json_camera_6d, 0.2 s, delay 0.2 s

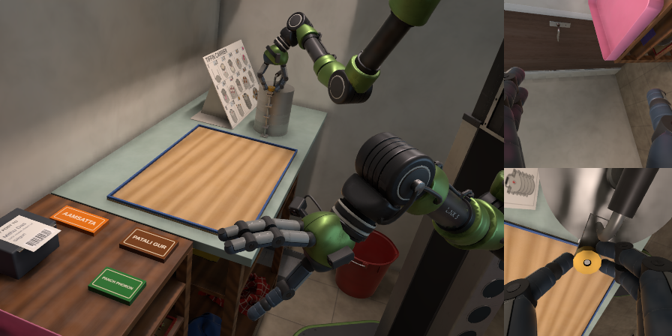R 74 -304 1482, -11 86 49, 99 4 14, 23, tips 0 -23 145, 12 17 146, -12 18 147. L -7 140 504, -90 38 -20, 20 78 59, 126, tips 0 75 145, 12 -74 147, -12 -74 147. Base. Camera 663, 12 -86 -49
{"right": {"position": [0.074, -0.304, 1.482], "rotation": [-0.098, -0.501, 0.860, 0.989, 0.044, 0.139], "gripper": 0.023, "thumb": [0.000, -0.023, 0.145], "index": [0.012, 0.017, 0.146], "middle": [-0.012, 0.018, 0.147]}, "left": {"position": [-0.007, 0.140, 0.504], "rotation": [-0.378, -0.494, 0.783, 0.198, 0.783, 0.590], "gripper": 0.126, "thumb": [0.000, 0.075, 0.145], "index": [0.012, -0.074, 0.147], "middle": [-0.012, -0.074, 0.147]}, "base": [0.000, 0.000, 0.000]}

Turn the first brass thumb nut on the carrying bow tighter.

{"right": {"position": [0.073, -0.305, 1.483], "rotation": [0.663, -0.297, 0.687, 0.740, 0.400, -0.541], "gripper": 0.005, "thumb": [0.000, -0.002, 0.136], "index": [0.012, 0.002, 0.140], "middle": [-0.012, 0.002, 0.139]}, "left": {"position": [-0.007, 0.140, 0.504], "rotation": [-0.378, -0.495, 0.782, 0.198, 0.782, 0.591], "gripper": 0.126, "thumb": [0.000, 0.075, 0.145], "index": [0.012, -0.074, 0.147], "middle": [-0.012, -0.074, 0.147]}, "base": [0.000, 0.000, 0.000]}
